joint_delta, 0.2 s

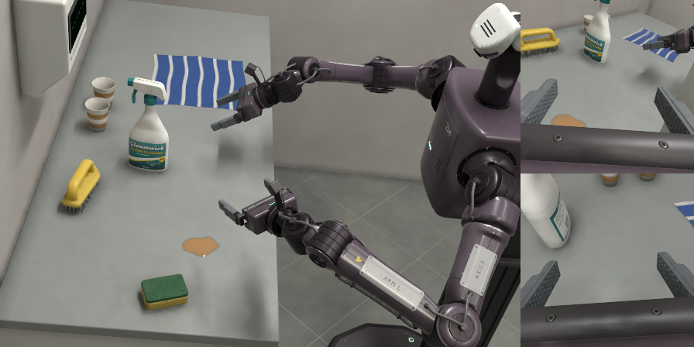R joints 33 54 -29 106 -41 -51 89, 651 -293 126, 82 -8 -57, -9 -100 1, 110. L joints 28 54 -18 107 -48 11 68, 580 141 212, 51 -82 -27, -82 -56 14, 110. Torso joints 749. Camera 690 1361 1249, -8 -78 -62, -99 1 13

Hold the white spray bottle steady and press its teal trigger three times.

R532454427470630467416500 L564410430426521484430500
